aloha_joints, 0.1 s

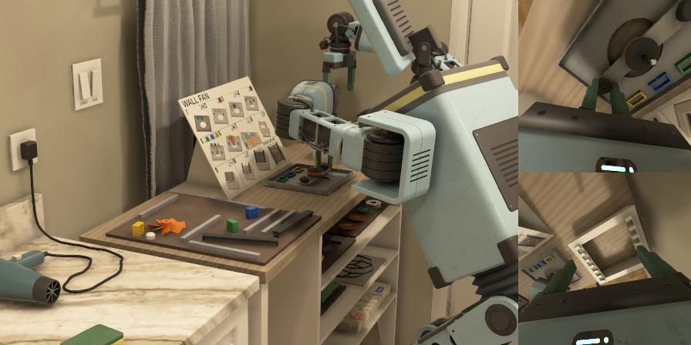R joints 148 26 -102 44 -74 105 -163, 659 -314 214, 0 0 -100, 0 -100 0, 110. L joints 128 -6 -91 65 94 -91 -151, 533 -95 37, 0 0 -100, 67 74 0, 22. Torso joints 304. Base. Camera -960 1743 706, 66 -69 -28, -72 -69 0
[2.228, -0.107, -1.580, 1.142, 1.642, -1.583, -2.632, 0.20, 2.576, 0.458, -1.782, 0.760, -1.296, 1.825, -2.844, 1.00, 0.304, 0.000, 0.000, 0.000]

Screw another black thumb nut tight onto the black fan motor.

[2.225, -0.104, -1.578, 1.147, 1.638, -1.581, -2.655, 0.00, 2.576, 0.458, -1.782, 0.759, -1.296, 1.825, -2.845, 1.00, 0.304, 0.000, 0.000, 0.000]
